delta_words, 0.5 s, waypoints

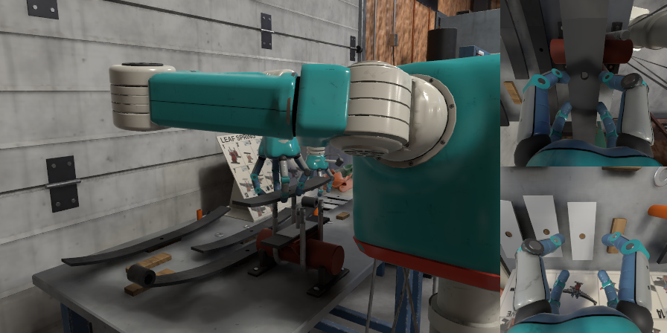R 219 316 1290, 0 100 0, -99 0 -13, 73, tips 0 -44 123, 43 0 123, 0 43 123, -43 0 123. L 58 191 771, 2 100 1, 99 -2 10, 58, tips 0 37 123, 35 0 123, 0 -35 123, -37 0 123. Base. Camera 381, 0 17 98, 100 3 0

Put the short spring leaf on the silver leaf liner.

R right 0 open 1t500500500i500500500m500500500r500500500 L right 21 near 4 tipaway 0 close 15t500475490i467502485m498533486r535502485 B500500501
